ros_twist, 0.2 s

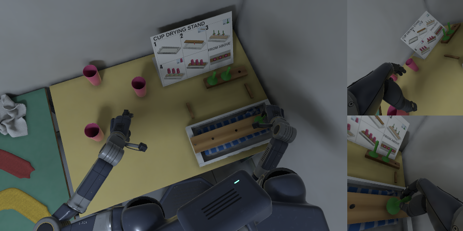R 400 -378 951, 5 -1 -100, 95 -31 5, 5, tips 15 36 124, 24 56 125, 6 56 125, -10 43 56, -22 42 51. L 441 240 1073, 15 -4 -99, -96 24 -15, 88, tips 15 4 124, 23 -98 125, 6 -98 125, -10 -40 66, -21 -39 59. Base. Camera 107 113 2173, 30 -6 -95, -20 -98 0

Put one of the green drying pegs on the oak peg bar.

right_twist: {linear: {x: -0.001, y: -0.005, z: -0.023}, angular: {x: 0.02, y: 0.00, z: 0.00}}
right_gripper: {position: 0.000}
right_thumb: {thumb_x: 0.000, thumb_y: 0.000, thumb_z: 0.000}
right_index: {index_x: 0.000, index_y: 0.000, index_z: 0.000}
right_middle: {middle_x: 0.000, middle_y: 0.000, middle_z: 0.000}
right_ring: {ring_x: 0.000, ring_y: 0.000, ring_z: 0.000}
right_little: {little_x: 0.000, little_y: 0.000, little_z: 0.000}
left_twist: {linear: {x: 0.000, y: 0.000, z: 0.000}, angular: {x: 0.00, y: 0.00, z: 0.00}}
left_gripper: {position: 0.088}
left_thumb: {thumb_x: 0.000, thumb_y: 0.000, thumb_z: 0.000}
left_index: {index_x: 0.000, index_y: 0.000, index_z: 0.000}
left_middle: {middle_x: 0.000, middle_y: 0.000, middle_z: 0.000}
left_ring: {ring_x: 0.000, ring_y: 0.000, ring_z: 0.000}
left_little: {little_x: 0.000, little_y: 0.000, little_z: 0.000}
cmd_vel: {linear: {x: 0.000, y: 0.000}, angular: {z: 0.00}}
